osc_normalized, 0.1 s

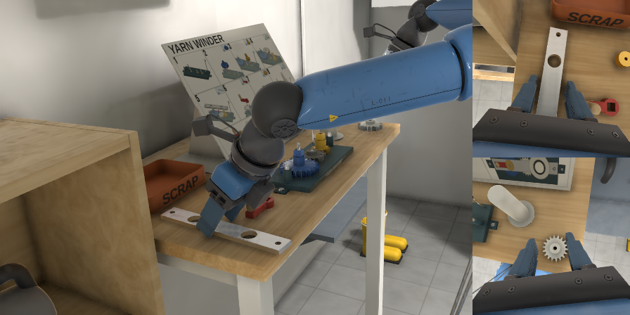R 429 -235 79, 51 18 -84, 33 -94 0, 49. L 479 365 21, 56 -6 -83, -9 -100 1, 48. Base. Camera 79 903 357, 52 -79 -33, -85 -53 -8

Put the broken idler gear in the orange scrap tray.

[0.000, 0.000, 0.000, 0.000, 0.000, 0.000, -0.05, 0.000, -0.003, 0.046, 0.000, 0.000, 0.000, -0.02, 0.000, 0.000, 0.000]
